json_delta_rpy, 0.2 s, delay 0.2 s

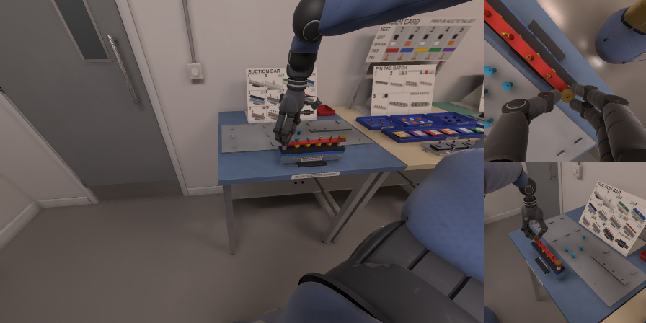R 533 -453 107, 0 0 -100, -37 93 0, 15, tips 0 -19 176, 15 19 178, -15 18 178. Base. Camera 129 -46 429, 69 -36 -63, -47 -88 0

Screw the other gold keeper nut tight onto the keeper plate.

{"arm": {"position": {"x": -1.7, "y": -0.5, "z": -0.1}, "rotation": {"roll": 0.3, "pitch": 0.2, "yaw": -20.4}, "grip": 0.00}}
